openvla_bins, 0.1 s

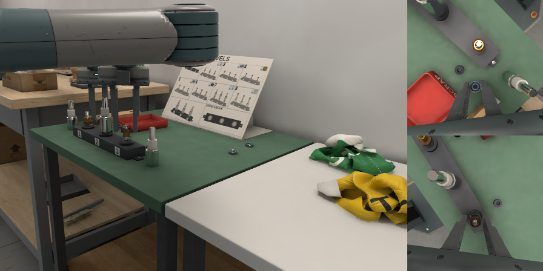R -215 -23 931, -4 96 28, 99 1 12, 40. L -364 -63 1174, -4 96 27, -99 -1 -12, 26. Base. Camera 323, 4 -96 -28

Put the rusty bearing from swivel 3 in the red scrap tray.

128 128 128 128 128 128 80 127 130 129 128 128 128 0 128 128 128
